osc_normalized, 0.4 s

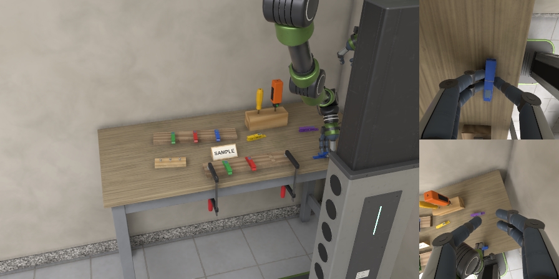R 508 -273 360, 50 -5 -87, -21 -98 -6, 25, tips 0 -22 145, 12 20 146, -12 21 146. L 358 -145 21, 3 0 -100, -100 8 -3, 11, tips 0 15 145, 12 -14 146, -12 -14 147. Base. Camera -956 724 1038, 82 -22 -53, -27 -96 -1

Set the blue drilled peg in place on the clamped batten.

[0.000, 0.000, 0.000, 0.000, 0.000, 0.000, 0.60, 0.000, 0.000, 0.000, 0.000, 0.000, 0.000, 0.000, 0.000, 0.000, -0.001, 0.021, 0.142, -0.037, -0.029, -0.042, 1.00, 0.000, 0.000, 0.000, 0.000, 0.000, 0.000, 0.000, 0.000, 0.000, 0.000, 0.000, 0.000]
